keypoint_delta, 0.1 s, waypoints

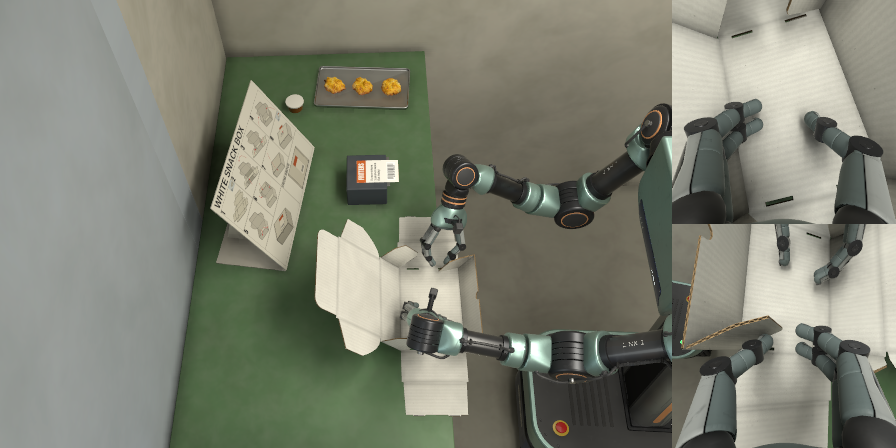R 173 1526 896, -20 81 -55, -96 -28 -7, 24, tips 0 -21 146, 12 21 147, -12 20 146. L 134 1566 762, 10 81 58, 94 11 -31, 46, tips 0 31 144, 12 -32 146, -12 -31 146. Base. Camera 2368, -5 83 55, 100 6 0

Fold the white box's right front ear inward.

R498506486517497497512491482t500499499i500499500m500500500 L501510499503501498495501501t500501501i500500500m500499500 B500500500
